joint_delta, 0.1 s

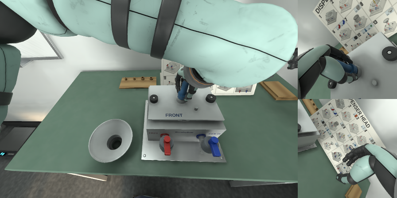R joints 108 102 -58 109 131 -87 39, 530 -315 222, 0 0 -100, 91 42 0, 31, tips 12 18 104, 20 61 105, 5 61 105. L joints 144 34 -91 103 126 -111 154, 495 -46 150, 0 0 -100, -93 -37 0, 24, tips 12 -21 105, 20 -57 106, 6 -57 106. Torso joints 97. Base. Camera 260 11 385, 64 14 -75, 15 -99 -6

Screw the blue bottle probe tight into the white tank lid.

R502499501500500498502501t500500500i500500500m500500500 L422550584557401526350484t501498499i500503500m500503499 B500500500
